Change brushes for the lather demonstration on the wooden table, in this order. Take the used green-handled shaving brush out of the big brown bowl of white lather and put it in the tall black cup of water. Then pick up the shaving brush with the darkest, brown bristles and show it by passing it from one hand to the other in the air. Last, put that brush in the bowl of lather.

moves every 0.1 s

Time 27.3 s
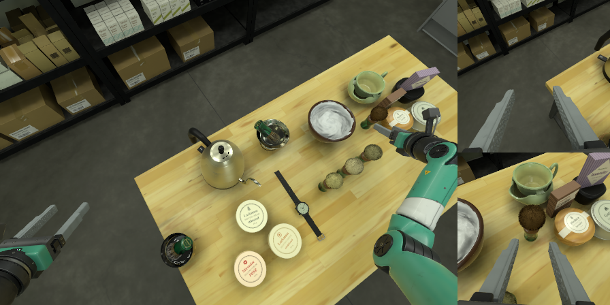C569 R630660331509572569599501486046e591621239 L418626265494571570600500508058e455620191 E474569

hold
hold
hold
hold
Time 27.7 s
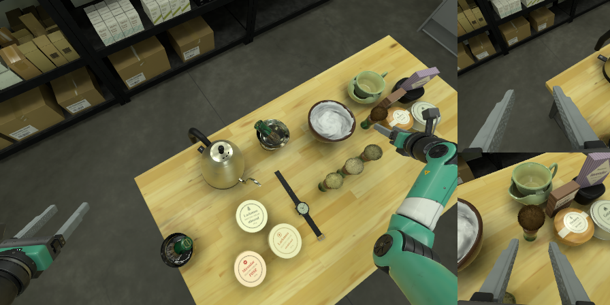C569 R630660331510572569599500486046e591621239 L418626265494571570600500508058e455620191 E474569

hold
hold
hold
hold
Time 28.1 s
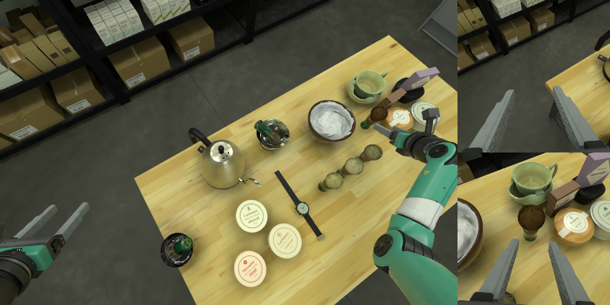C569 R630660331510572569599500486046e591621239 L418626265494571570600500508058e455620191 E474569

hold
hold
hold
R498507510
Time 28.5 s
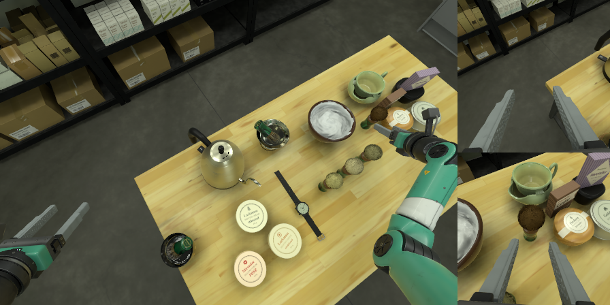C569 R630660331510572569599500486046e591621239 L418626265494571570600500508058e455620191 E474569

R497515521501499500500
R497524531
R500530535
R502530532
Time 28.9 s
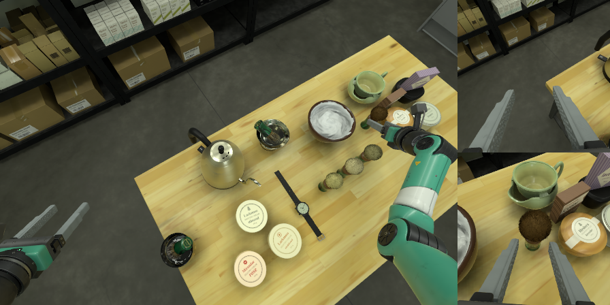C569 R630667340509572569599501487046e593618244 L418626265494571570600500508058e455620191 E474569

R502527527
R502521520500500499500
R502516514
hold
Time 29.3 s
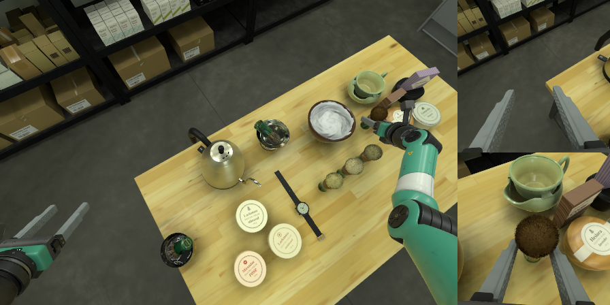C569 R631674346509571569599500487046e596612252 L418626265494571570600500508058e455620191 E474569

R501505504
R500502501
R500500500500500500472
R500500500
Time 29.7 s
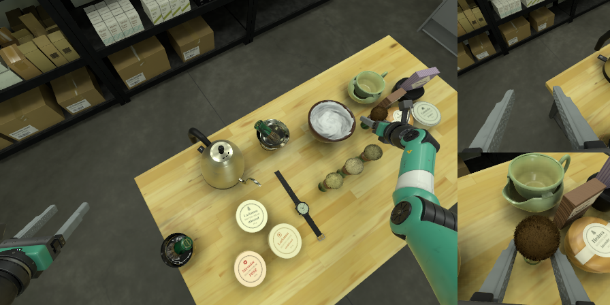C569 R631675347509571569599500487046e597610254 L418626265494571570600500508058e455620191 E474569

hold
hold
hold
hold
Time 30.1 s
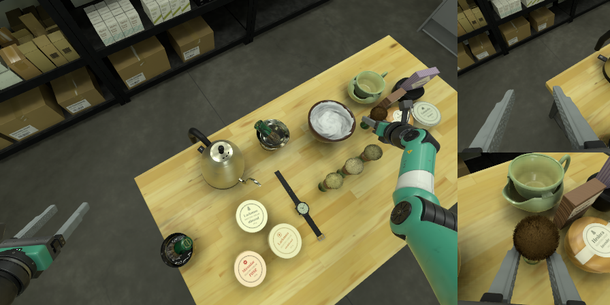C569 R631675347509571569599500487034e597610254 L418626265494571570600500508058e455620191 E474569

hold
hold
hold
R500487500 L506499503500500496500
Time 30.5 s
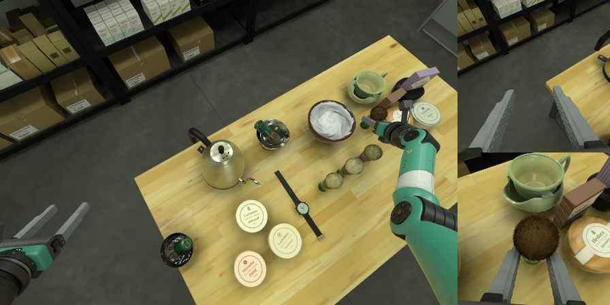C569 R631675347509571569599500487034e597610254 L418626265494571570600500508058e455620191 E474569

R499472500 L513497507501500491500
R494453500500501503500 L522495512501500484500
R486443498501502508500 L528494515501500480500
R469443494502505516500 L533492518500500475500
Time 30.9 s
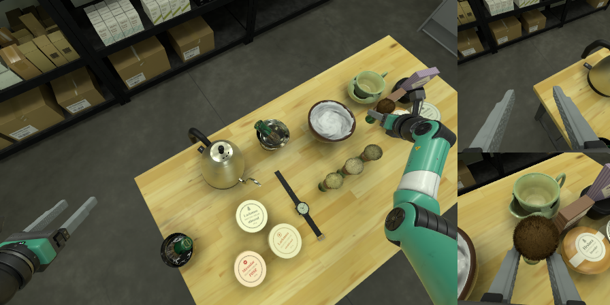C569 R629662347508572569599504485034e595613251 L424625268505570571599485508058e454619192 E474569

R453449488502507524500 L537492519498501473500
R438458484502508530500 L539491520497501471500
R430465480500508534500 L539491520496501470500
R426470479498507536500 L540491520495500470500
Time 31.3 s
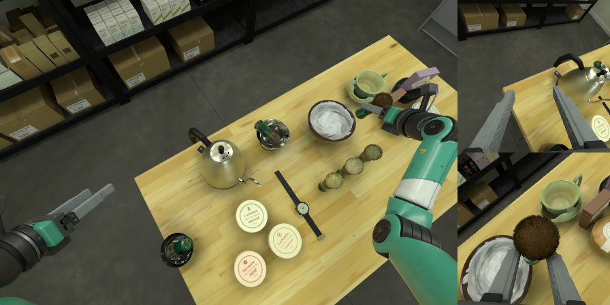C569 R611648342493570571592532477034e590618246 L436622274527568569590456508058e452617197 E474569

R424473477496507536500 L540490519494500470500
R423476477494506536500 L540489519492500471500
R422477476492505536500 L539489518491501471500
R422479475489504536500 L538489518490501472500
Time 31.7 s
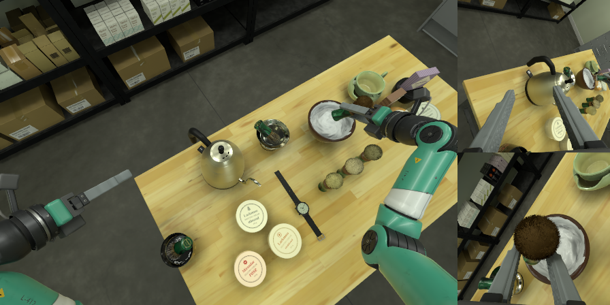C569 R588641335472568568572562469034e586621242 L448619280547562563572432513058e451613202 E474569

R422479475487504536500 L538489518489501472500
R422480474485504535500 L538489517488501472500
R422480474483503533500 L537488517487501473500
R422480473480502532500 L536489516487501474500
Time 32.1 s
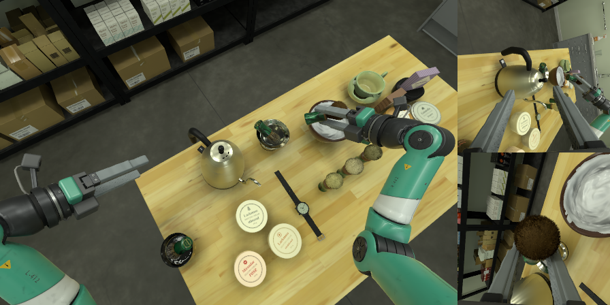C569 R565635328451564560545577455034e581623240 L460616285565553555550416522058e450610208 E474569

R422480473478501531500 L534489515486501475500
R422480472476500529500 L531490514487501478500
R423481472475500528500 L526492512488501481500
R423481471473499526500 L519493509491501487500
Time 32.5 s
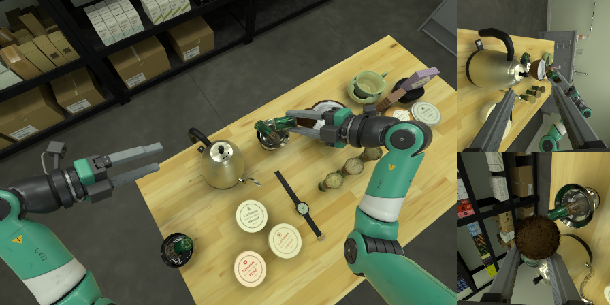C569 R545630320435560548524575439034e577623240 L468613289575545548532411533058e451606213 E474569

R423481471472499524500 L513496506494501491500
R423482470470497522500 L507497503
R424483470468497520500
R424484469467496518500
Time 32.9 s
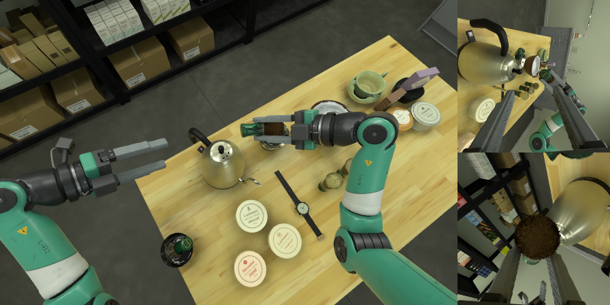C569 R521624312421554529509558419034e572622243 L471612291579541545525411537058e451604214 E474569

R425485469466495515500
R425488468466494513500
R428491470466494510500
R436495472469495507500
